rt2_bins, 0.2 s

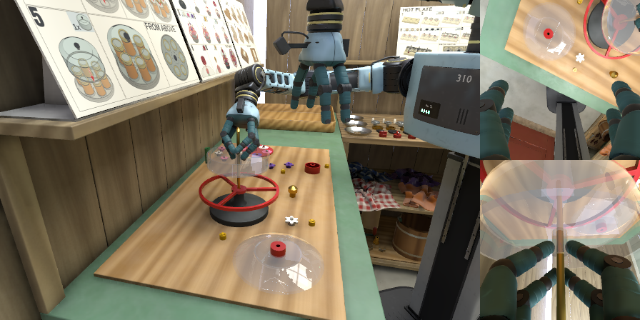R 637 -86 183, 32 60 -73, -88 48 1, 11, tips 19 -13 130, 19 14 131, -19 5 130, -19 -5 130. L 517 77 316, 0 0 -100, 0 -100 0, 112, tips 19 66 131, 19 -66 131, -19 -66 131, -19 66 131. Base. Camera 795 584 427, -22 -91 -36, -97 24 -1

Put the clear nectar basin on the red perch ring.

0 128 129 112 128 128 128 255 128 128 128 128 128 128 128 128 128 128 128 128 128 128 128 128 128 128 0 128 128 128 128 128 128 128 128 128 128 128 128 128 128 128
